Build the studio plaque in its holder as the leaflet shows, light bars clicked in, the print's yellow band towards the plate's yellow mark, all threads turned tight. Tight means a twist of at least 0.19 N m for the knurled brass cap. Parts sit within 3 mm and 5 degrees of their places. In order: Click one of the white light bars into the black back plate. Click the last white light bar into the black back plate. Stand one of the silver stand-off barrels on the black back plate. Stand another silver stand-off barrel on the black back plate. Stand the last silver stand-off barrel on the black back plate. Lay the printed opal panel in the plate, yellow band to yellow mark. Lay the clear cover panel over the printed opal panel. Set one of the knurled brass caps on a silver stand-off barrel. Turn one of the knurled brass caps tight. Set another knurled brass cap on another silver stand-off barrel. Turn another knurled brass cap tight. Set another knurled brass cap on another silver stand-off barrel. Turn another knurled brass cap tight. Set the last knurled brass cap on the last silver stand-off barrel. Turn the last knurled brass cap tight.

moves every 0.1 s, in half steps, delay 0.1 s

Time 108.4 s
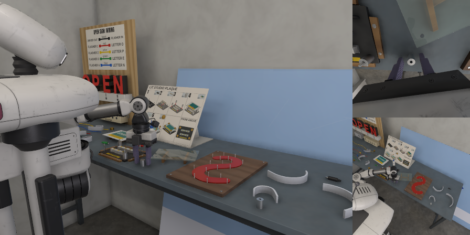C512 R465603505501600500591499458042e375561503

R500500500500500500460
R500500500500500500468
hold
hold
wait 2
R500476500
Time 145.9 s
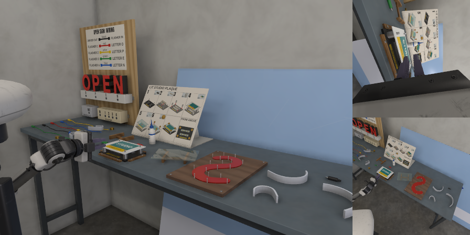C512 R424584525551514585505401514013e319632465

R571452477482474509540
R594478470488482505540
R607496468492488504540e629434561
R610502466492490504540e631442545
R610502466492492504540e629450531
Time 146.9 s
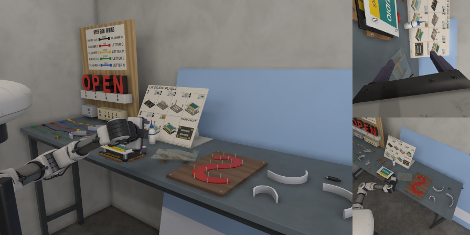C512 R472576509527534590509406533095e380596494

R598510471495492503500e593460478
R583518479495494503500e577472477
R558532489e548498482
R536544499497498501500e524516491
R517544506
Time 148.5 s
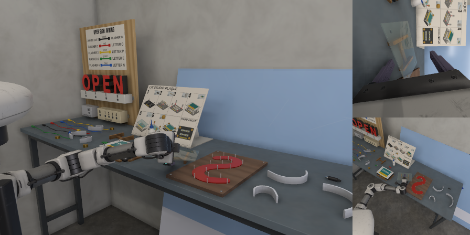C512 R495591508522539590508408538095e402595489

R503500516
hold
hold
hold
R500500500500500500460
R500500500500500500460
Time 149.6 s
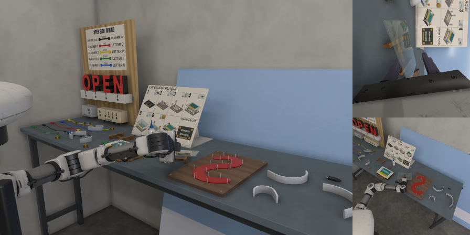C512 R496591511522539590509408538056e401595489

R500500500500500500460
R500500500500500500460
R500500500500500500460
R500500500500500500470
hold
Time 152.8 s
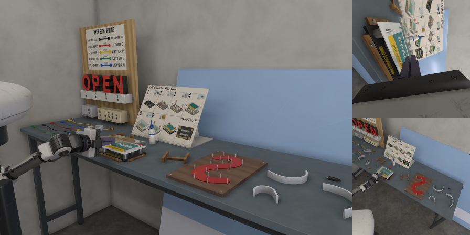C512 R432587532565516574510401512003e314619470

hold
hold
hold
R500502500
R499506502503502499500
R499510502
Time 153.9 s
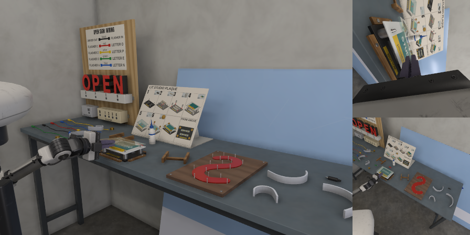C512 R432590533566515574510401511003e314621468

R500508500
hold
hold
R499500502
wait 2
R500500500500500500510
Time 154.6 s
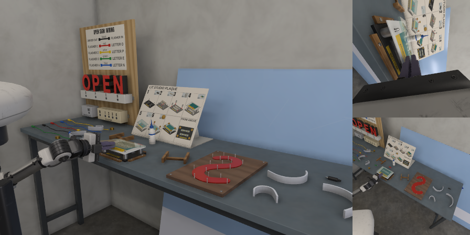C512 R432591533566515574510401511003e314622467

hold
hold
hold
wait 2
R499500497492498506500
R496500494484498511500
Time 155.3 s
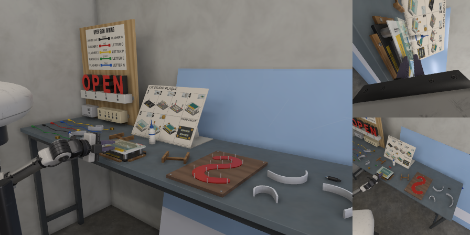C512 R432591533566515574510401511014e314622467

R494498492480500517500e488426523
R494500494479500518500
R494502494482500517500
R496504494482500515500
R496506494
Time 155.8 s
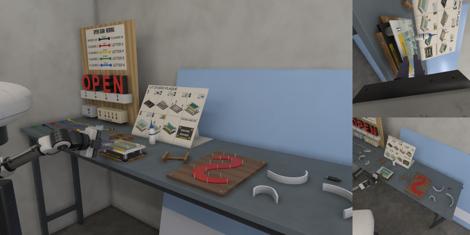C512 R431591531563533571521406525014e312607472

R497508497
R497510497499500502500
R497508497
R492504491
R488500486
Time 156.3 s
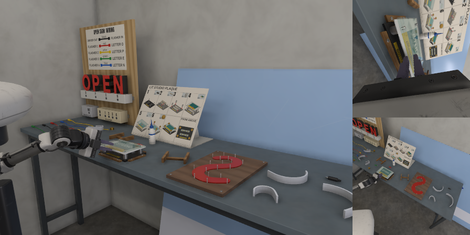C512 R430593530561541568527409530013e311604473

R482490477498500499500
R478484476497500501500
R485488482
hold
R500500500
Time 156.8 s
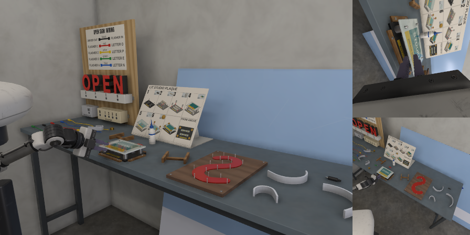C512 R425591526560541568527409531013e308603470

hold
hold
R500496500
R500486500e500480500
R500470500e498464499
R500456500e500452500
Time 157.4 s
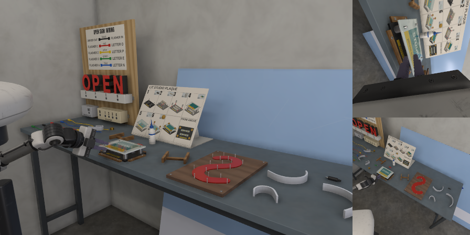C512 R426590526560542568527409531013e308602470

R500446500e501448503
R500448500e501450503
R500456500e500456500
R500458500e502458501
R500458500e502458501
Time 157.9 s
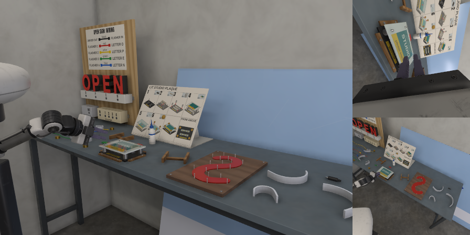C512 R426578526560542568527409531013e308590470

R500460500e502460501
R499460502e500460500
R500460500e500460500
R500462500e500462500
R500472500e501468498
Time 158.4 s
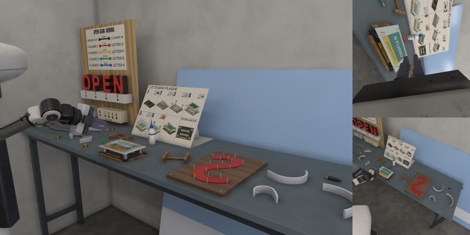C512 R426569526560542568527409531013e308579470

R500486500e499482496
Re501492498
hold
hold
hold
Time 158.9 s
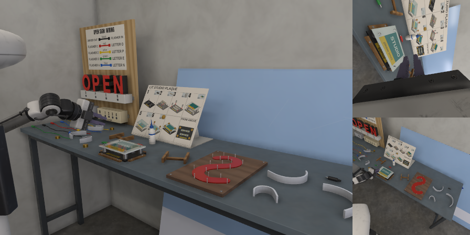C512 R426564526560542568527409531013e308575470

hold
B502501499
B511504497
B524509492
B539515488
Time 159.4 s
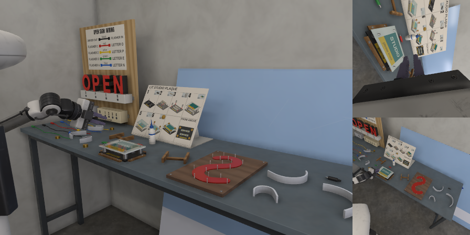C512 R426563526560542568527409531013e308575472

B550519485
B557522483
B560523481
B560523481
B557522482
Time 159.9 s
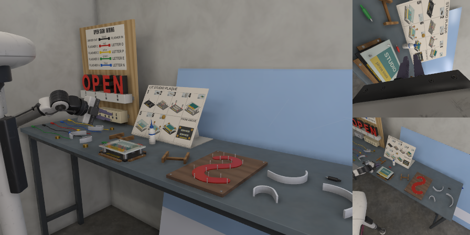C512 R427564548564542565529409530013e306575500

B549519484
B539515487
B525509492
B512504496
B504503498
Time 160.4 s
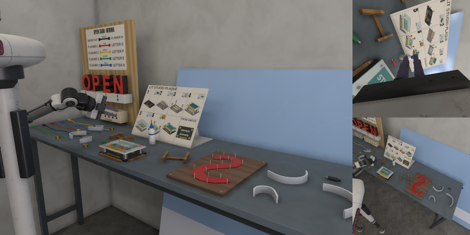C512 R429564568567542561531409529013e306575526

B505507496
B510514492
B516520488
B521526484
B525531481
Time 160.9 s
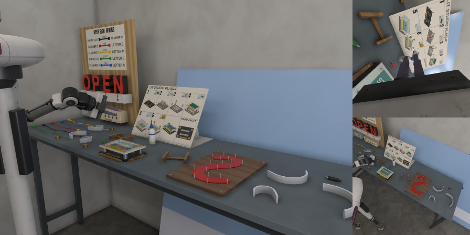C512 R429564571568542560531409528013e305575532

B528535478
B531538476
B533540474
B535543473
B536544473
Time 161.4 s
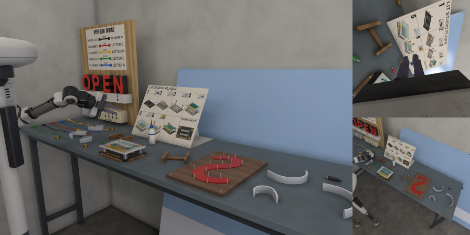C512 R427564582573542554533409525013e300575552

B536544473
B536543473
R500500500 B535542473
B533540475
B530537477
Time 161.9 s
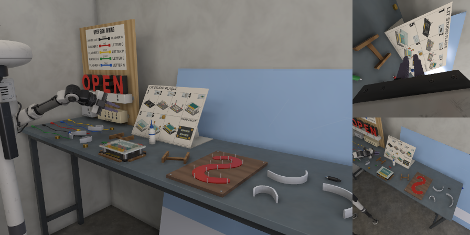C512 R426564595578542547535409522013e297575578

B526533479
B522528482
B518523485
B514517489
B510512493
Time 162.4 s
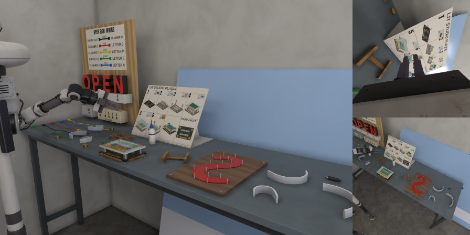C512 R425564605581542541537409519013e295575596

hold
hold
hold
hold
hold
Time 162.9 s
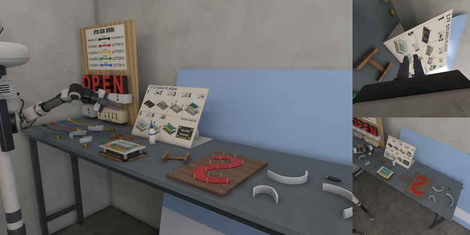C512 R426564607581542540537409519013e295575600

R500508513512506508517
R502518526524514516500
R501530542539524528500
R502540553549530537500
R500544563556534541500
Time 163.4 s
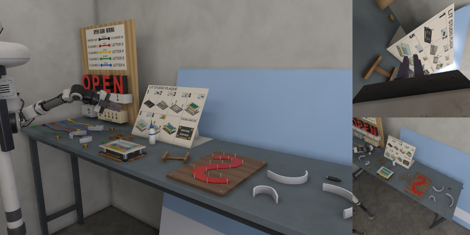C512 R426567611581544540547412501019e293571599

R502546566560536543500
R501548568562538543500
R501548568562538543500e508426501
R501546568561538545500e512428502
R504544566560536543500e524436504
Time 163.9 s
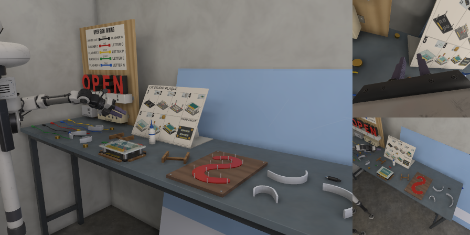C512 R427579628575552540565449445030e291555599

R509542562551532536500
R512542559541524530500
R519536550527516519500
R526530542515508511500
R530528537507504504500
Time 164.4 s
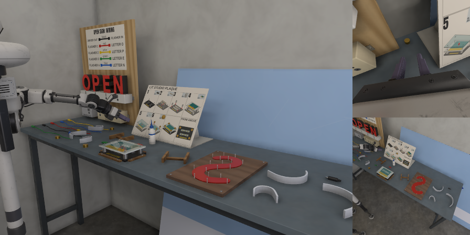C512 R429590643570556545556496417030e299545601

R533528534
R530526531
R527522526
R516512516
hold
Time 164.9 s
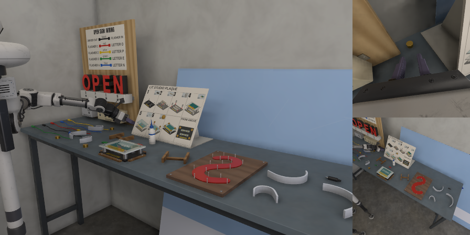C512 R437597652570556545554500416030e308548604

hold
hold
hold
R512506508
R527510515503500499500
R534512517
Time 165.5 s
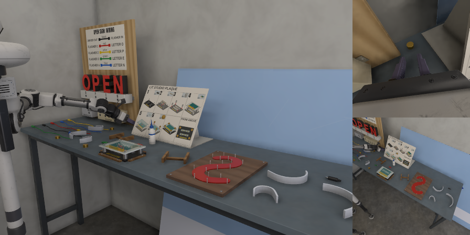C512 R438597653570556545555500416030e310549605

R534512517
R532510519501500498500
R529510516
R518506510
hold
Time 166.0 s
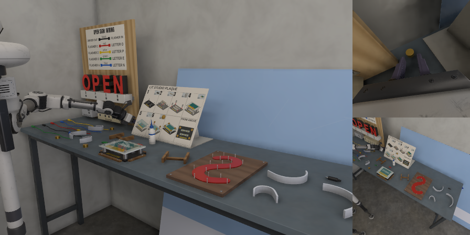C512 R447600657570555546554500416030e319552606

hold
R500500500
hold
R502500501
R505502504
R508502507
R510504508
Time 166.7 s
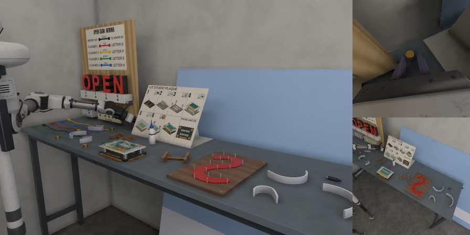C512 R448601658570554546554500416030e320553606

R508502507
R508504507500498500500
R508504507
R510504508
R508502509
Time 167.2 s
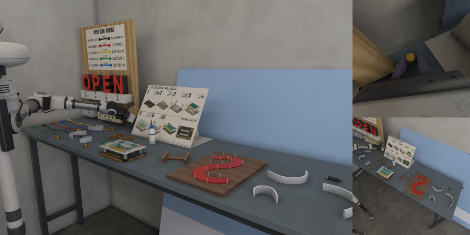C512 R451602660570554546555500417030e323554607

R508502507
R508502507500498500500
R510502508
R506502506
R503502503
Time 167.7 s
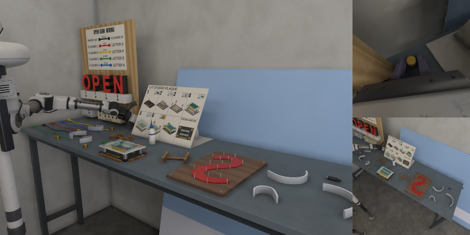C512 R453602662570555547556500417030e326554607

hold
hold
R500500500500500500470
hold
hold
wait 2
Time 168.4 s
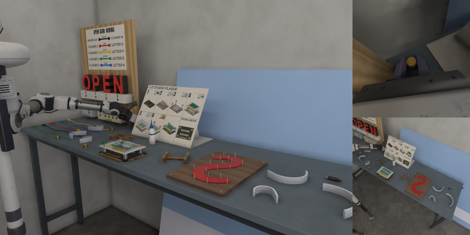C512 R453603662570555547556500417024e327554607

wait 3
R490494492
R482488486
R471484478500502500500
R467486472500504500500
R458486467500504500500
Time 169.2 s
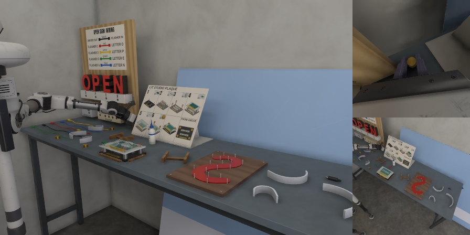C512 R450601659570555547556500417024e322553607

R452486466
R443486461
R436488456
R431490452
R426492451500498500500
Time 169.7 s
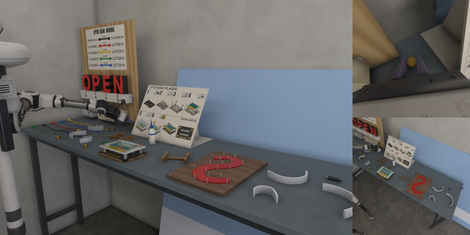C512 R437597650571554546554500416024e307551604

R422496449
R422498449500498500500
R433504455
R447512464499498502500
R468524477
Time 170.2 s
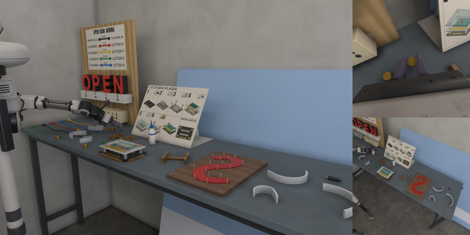C512 R418596638570554547555500417024e287551597

R485530489
R497524497
hold
hold
hold
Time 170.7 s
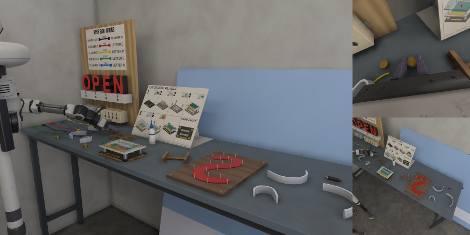C512 R414601635569555547556500417024e283555595

R500502500
R500506500
R500508500
R500508500
R500506500
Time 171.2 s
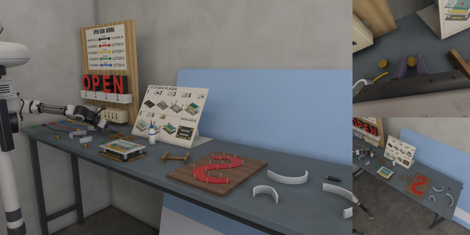C512 R414602635569555547556500417024e283555595

R498508499
R500500500
hold
hold
hold
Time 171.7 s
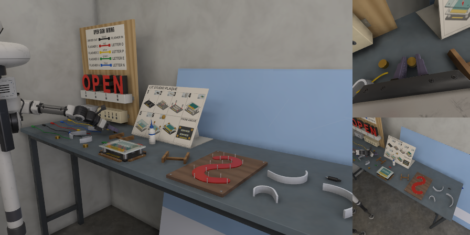C512 R414602635569555547556500417024e283556595

hold
hold
R500500500500500500521
hold
hold
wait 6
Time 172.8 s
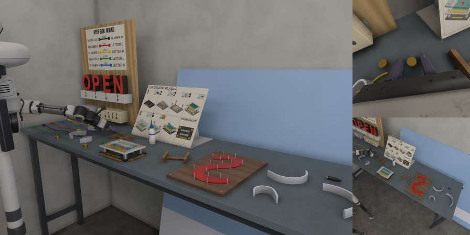C512 R414602635569555547556500417045e283556595

hold
R500486500497492501500
R500474500492482506500
R499478502484464511500
R497492503475444517500
R495498503467426523500
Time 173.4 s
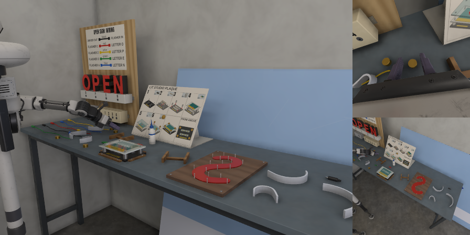C512 R413599635561560552566498425045e287551597

R494496500462416526500
R494498498458412520500
R495500496454410512500e611484519
R495502496452410505500
R497500495454410500500
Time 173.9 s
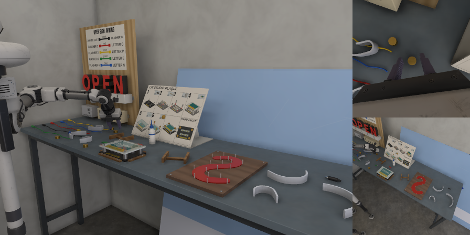C512 R412598635506587549600496495045e315544605

R498504493454410491500e557522506
R500504494457412484500
R499502496463420479500
R501502498469430479500
R501502498478446482500e489524503
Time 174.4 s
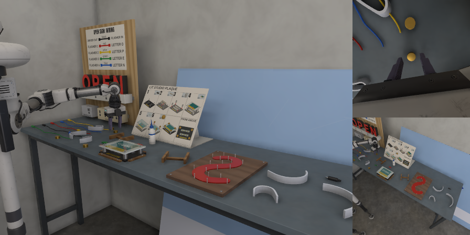C512 R412599634493599510576498565045e327550606

R503502499485462487500
R503500499492480493500
R500502500
hold
hold
